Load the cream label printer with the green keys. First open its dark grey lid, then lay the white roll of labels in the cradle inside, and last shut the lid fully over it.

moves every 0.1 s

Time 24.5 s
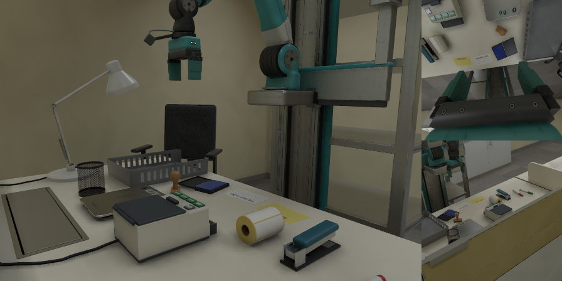C509 R485493477500600500439500579094e537393506

R500500500500500500464
R500504494
R500509483499500501500
R501518470499500502500
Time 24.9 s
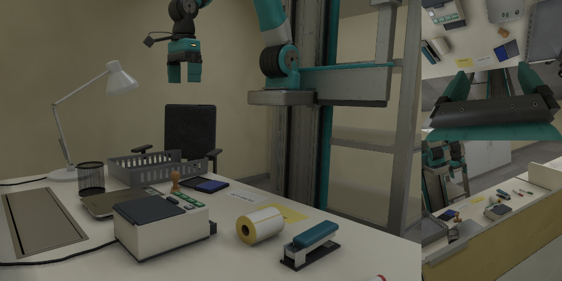C509 R485495473500600500439500579094e535394504

R501526460498500503500
R501532453497500503500
R502533454496500504500
R502535455496500505500
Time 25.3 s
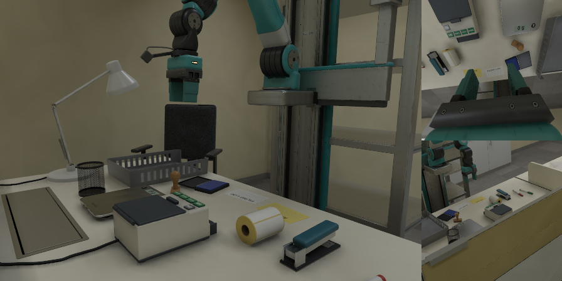C509 R486508454495600496439500579058e528401491

R502537456496500505500
R502539456496500504500
R502539458496500504500
R501541459496499504500
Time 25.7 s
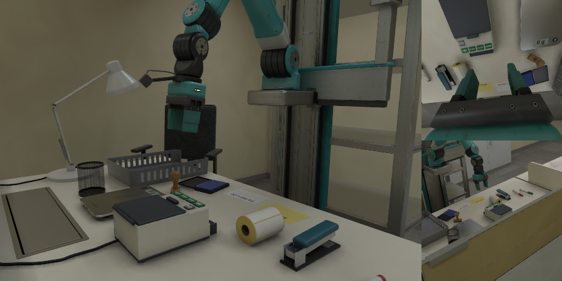C509 R487527433488599491439500579058e523412474

R500543461497499504500
R498542465497500504500
R497541469
R495534478
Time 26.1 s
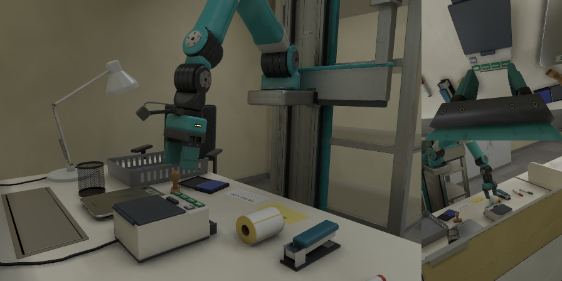C509 R486544420484598488439500579058e520429460

R494525486
R496513494
R498504498
hold
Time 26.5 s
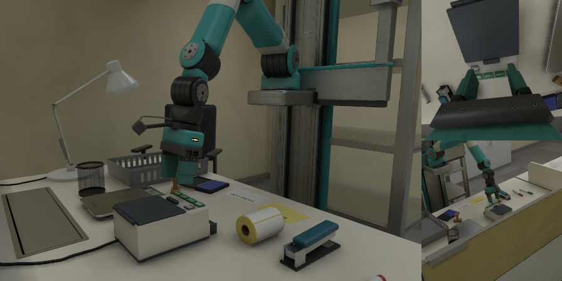C509 R485551416484598487439500579058e518436456

hold
R499501500
R496505497
R493511493
R491517492
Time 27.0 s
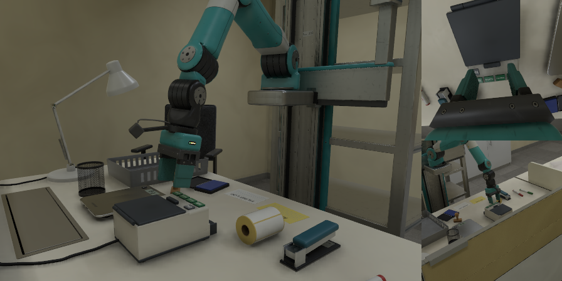C509 R483553415484598487439500579058e517439455

R492519494500501500500
R495517496
R498513498500500501494
R500508500
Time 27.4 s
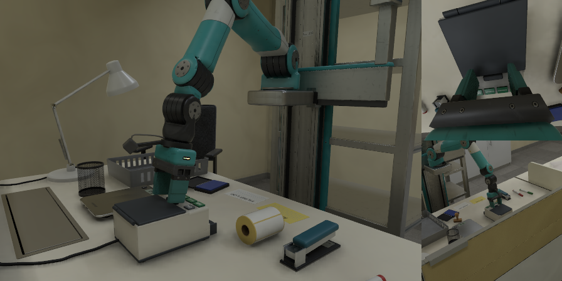C509 R481560413484598488439500579055e515446453

R500504500
hold
R500500500
R500500500500500500481
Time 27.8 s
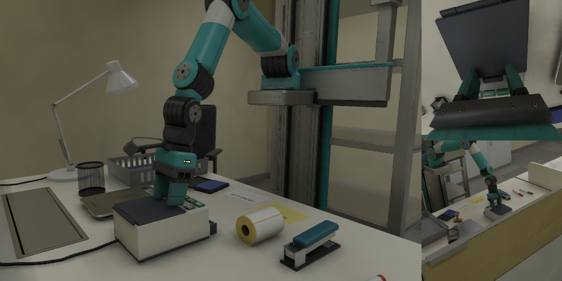C509 R480562413483598488439500579052e514447453

hold
hold
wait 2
R500496500
R500493499
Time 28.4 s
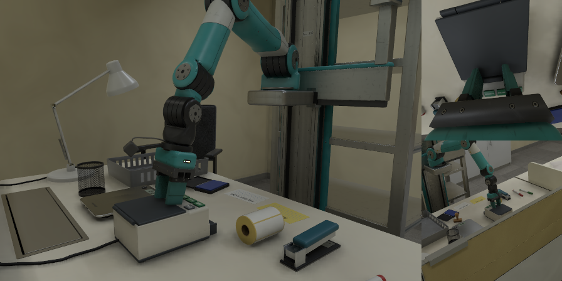C509 R481561413484598488439500579039e514447453

R499494499499500500500
R500497500
hold
hold
R499493499
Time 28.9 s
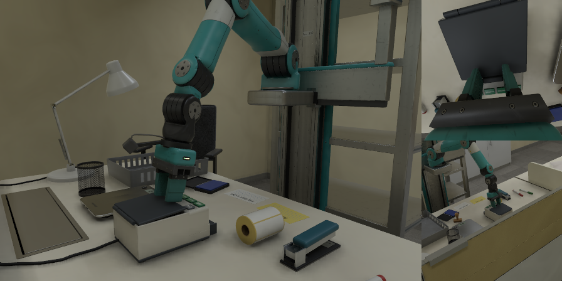C509 R480560413483598488439500579039e515446453

R499486499
R497479497
R494475495500500500504
R490471492
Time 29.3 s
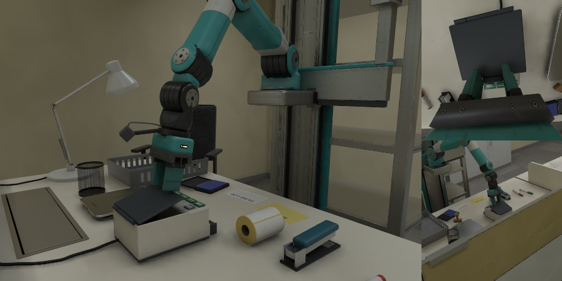C509 R479553412484598488439500579040e515441455

R486470489
R482472487
R479473484
R477478482
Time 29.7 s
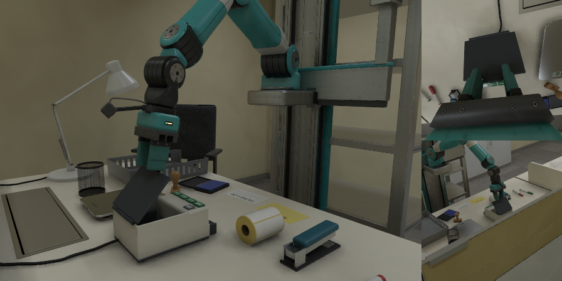C509 R473541407484598488439500579040e515438457

R476483481
R475488481
R474491481
R477496483
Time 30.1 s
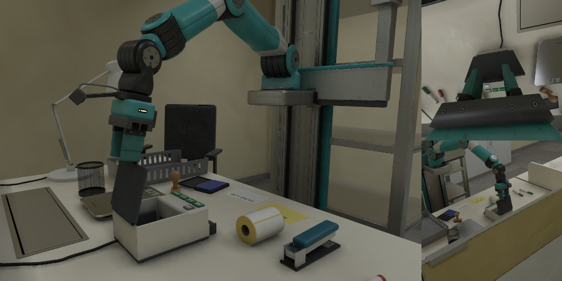C509 R462534399484598488439500579040e511446456

R479499484
R482502487
R485503489
R489503492
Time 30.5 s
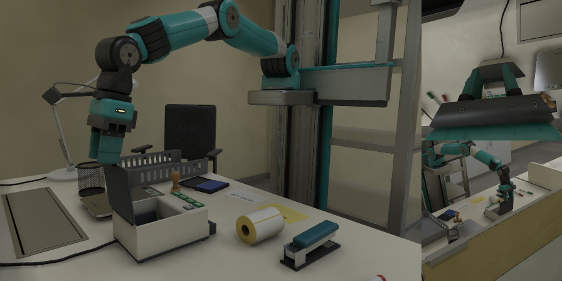C509 R453534392484598488439500579040e508459454

R494503495
R497502498
hold
hold
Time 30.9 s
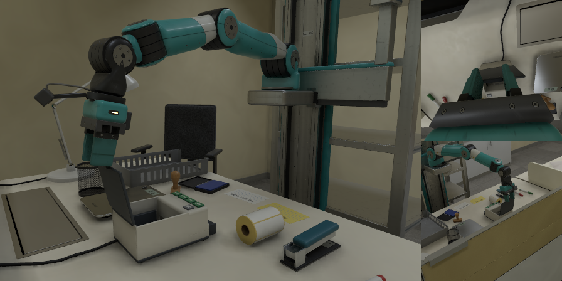C509 R451535390484598488439500579040e508463453

R500499500
hold
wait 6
R500499500500500500510
R500500500
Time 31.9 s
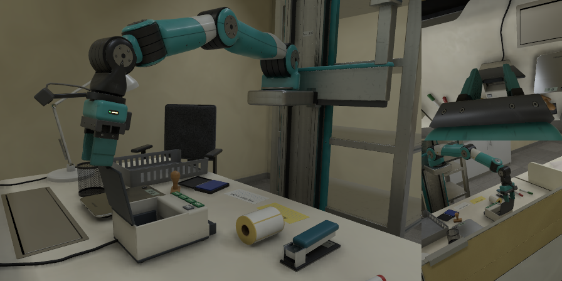C509 R451535390484598488439500579043e508463453

hold
hold
hold
R505497503
R513492508500500500538
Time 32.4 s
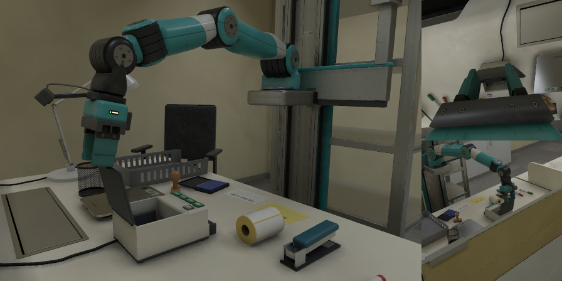C509 R452534391484598488439500579050e508461453

R526490515
R541492521
R550497522501500498500
R556503521503500497500
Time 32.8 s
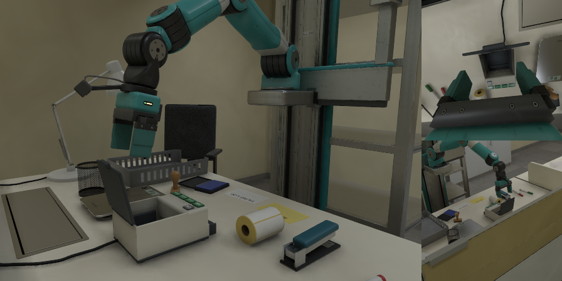C509 R468531399484598487439500579088e515439456

R555509519503500496500
R555510517503500496500
R556513516504501495500
R556514513504500495500
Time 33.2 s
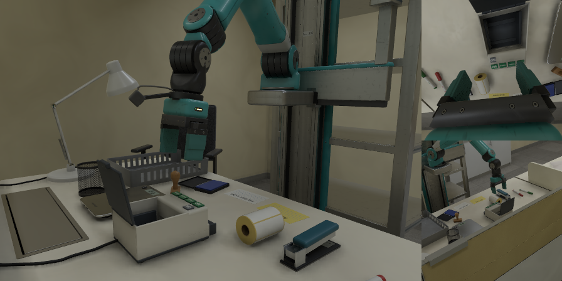C509 R492535406490599492440500580088e525429456

R555516512504500495500
R555518511504500495500
R553521509503500496500
R553524508503500496500
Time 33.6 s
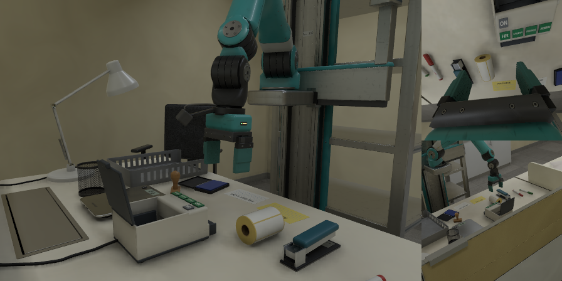C509 R512542410495600497440500580088e534428452

R548528507503500496500
R540531506
R527528504501500498500
R514522502
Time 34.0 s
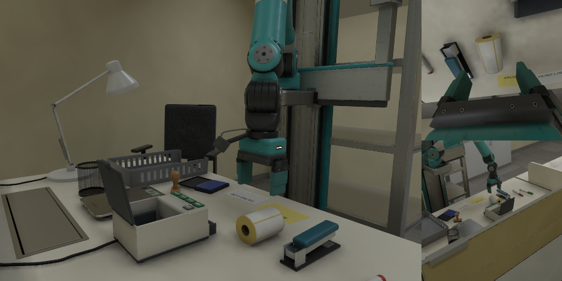C509 R533555414500600500440500580088e542435445

R505514500
R501505500
R500501500
hold
hold
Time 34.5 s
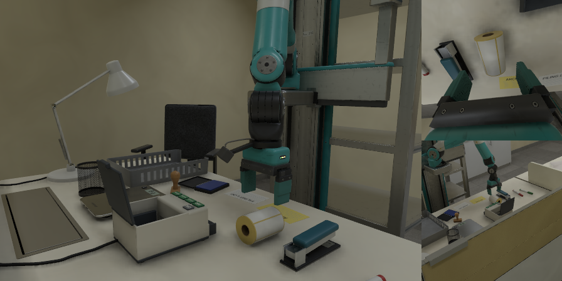C509 R534559414500600500440500580088e542438444

R498506500
R496514499
R496524498
R497532498
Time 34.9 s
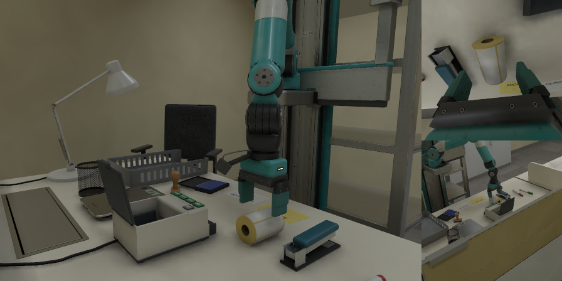C509 R533567413501600500440500580088e541443442

R498531499
R499525500500500501488
R499516500
R500509500
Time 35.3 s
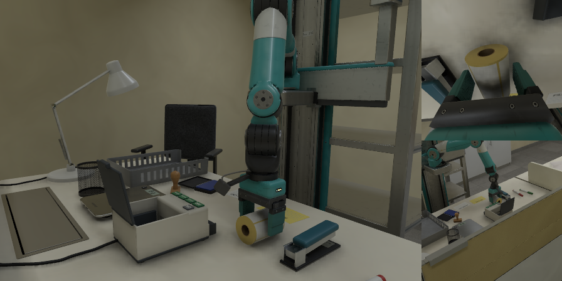C509 R532577413500600500440499580076e540453439

hold
R500501500
R500500500499500500481
hold
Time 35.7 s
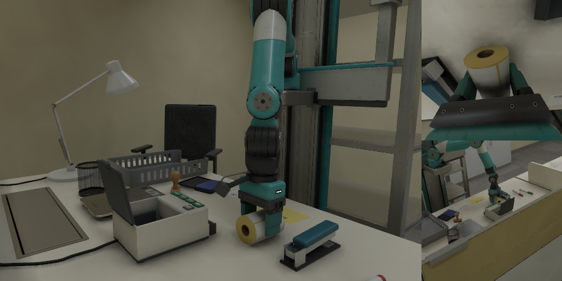C509 R532577413500600500440500580061e540454438

hold
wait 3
R500488500
R499475500500501500500
R495461500500507500500
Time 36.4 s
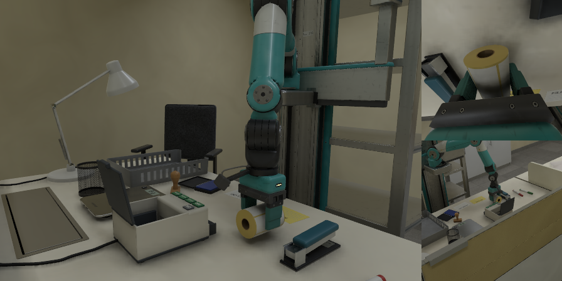C509 R532572413500600499440500580061e540449440

R489452499501515499500
R478453498500524499500
R468462497500531500500
R462474497500534500500
